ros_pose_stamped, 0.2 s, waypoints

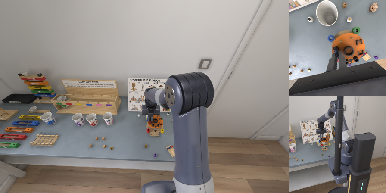R 502 140 920, 0 0 -100, 2 -100 0, 9. Base. Camera 26 158 1528, 76 3 -65, 5 -100 0
pose: {position: {x: 0.5016, y: 0.1404, z: 0.9203}, orientation: {x: 1.000, y: 0.008, z: 0.000, w: 0.001}}
gripper: {position: 0.0088}
base: {forward: 0.0000, left: 0.0000, turn_left: 0.000}

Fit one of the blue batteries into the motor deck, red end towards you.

pose: {position: {x: 0.5023, y: 0.1411, z: 0.9177}, orientation: {x: 1.000, y: 0.008, z: 0.001, w: 0.001}}
gripper: {position: 0.0000}
